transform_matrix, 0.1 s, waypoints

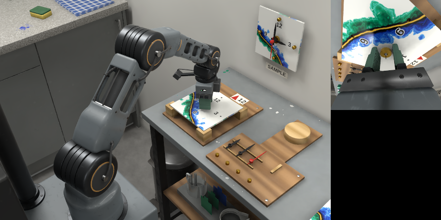R 577 118 913, 1 0 -100, 80 61 1, 32. Camera -171 -634 1747, 47 62 -63, 76 -64 -6
matrix: -0.606 0.796 0.009 0.577 0.796 0.606 0.000 0.118 -0.006 0.007 -1.000 0.913; gripper: 0.032

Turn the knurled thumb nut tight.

matrix: -0.933 0.360 0.001 0.577 0.360 0.933 -0.001 0.118 -0.002 -0.001 -1.000 0.914
